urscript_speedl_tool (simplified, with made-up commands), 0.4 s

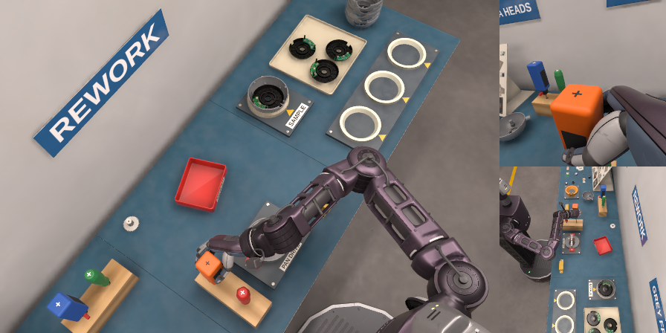R -132 963 195, -45 67 -59, -80 -1 60, 36, tips 13 13 105, 18 63 105, 3 62 105, -10 62 102, -23 59 91. Base. Camera 1177, -4 91 42, 100 4 0

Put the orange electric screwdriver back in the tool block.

speedl(in_tool([-0.054, -0.001, 0.048, 0.00, 0.00, 0.00]), a=5)
rq_move(186)
set_thumb([0.000, 0.000, 0.000])
set_index([-0.001, -0.003, -0.002])
set_middle([0.000, 0.000, 0.000])
set_ring([0.000, 0.000, 0.000])
set_little([0.000, 0.000, 0.000])
set_base([0.000, 0.000, 0.000])
